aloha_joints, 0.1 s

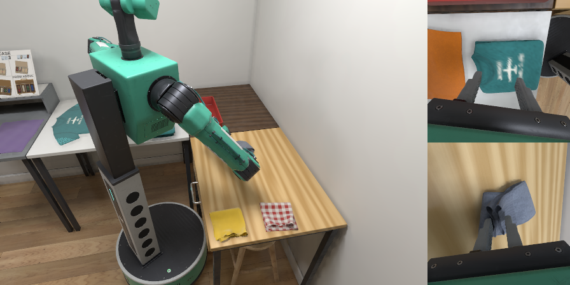R joints 31 26 -76 111 -1 -103 14, 476 -120 847, 53 -33 -78, 66 -43 62, 22. L joints 66 82 -85 136 74 -80 12, 364 359 1014, 0 1 -100, -68 -73 -1, 59. Torso joints 763. Base. Camera -340 -888 1739, 53 59 -62, 74 -67 -1
[1.155, 1.434, -1.480, 2.380, 1.286, -1.400, 0.218, 0.53, 0.548, 0.460, -1.330, 1.931, -0.013, -1.799, 0.246, 0.20, 0.763, 0.000, 0.000, 0.000]

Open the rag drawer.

[1.155, 1.433, -1.480, 2.381, 1.286, -1.400, 0.219, 0.53, 0.528, 0.465, -1.221, 1.957, 0.208, -1.784, 0.191, 0.20, 0.763, 0.000, 0.000, 0.000]
